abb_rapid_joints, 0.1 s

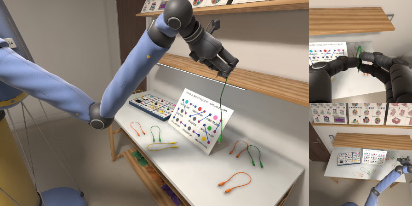R joints 47 2 18 104 37 -107 30, 955 -430 551, 75 15 -65, 18 -98 -1, 2, tips 0 -15 159, 15 9 160, -15 10 160. Torso joints 890. Base. Camera 578 -928 691, 23 88 -42, 97 -25 1
MoveAbsJ [46.7,1.6,17.8,103.7,36.7,-107.3,29.9], vmax, fine, tool0;
g_MoveTo 1.7;
Set_thumb [0.0,-14.6,158.7];
Set_index [15.2,9.3,160.0];
Set_middle [-15.2,10.0,160.0];
Set_torso [890.5];
Set_base [0.0,0.0,0.0];

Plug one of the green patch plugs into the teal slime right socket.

MoveAbsJ [46.7,1.6,17.6,103.7,36.7,-107.3,30.0], vmax, fine, tool0;
g_MoveTo 0.0;
Set_thumb [0.0,-9.6,155.7];
Set_index [15.2,7.2,159.0];
Set_middle [-15.2,6.5,158.1];
Set_base [-1.0,2.5,0.6];
